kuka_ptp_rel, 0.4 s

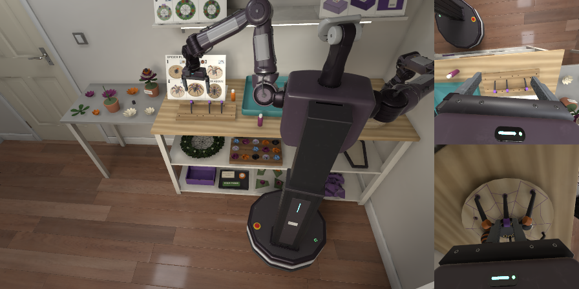R joints 100 48 -123 61 -66 27 24, 573 -403 91, 2 18 -98, -99 15 1, 25. L joints 156 8 93 113 40 51 126, 192 588 319, 0 0 -100, 0 100 0, 110. Torso joints 730. Base. Camera -766 145 1031, 63 24 -74, 28 -96 -7

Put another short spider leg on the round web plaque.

R: PTP_REL {A1 4.03, A2 -3.23, A3 0.79, A4 4.63, A5 -3.17, A6 -2.16, A7 -3.95}
L: PTP_REL {A1 -0.04, A2 0.09, A3 0.14, A4 -0.13, A5 -0.03, A6 0.02, A7 0.12}
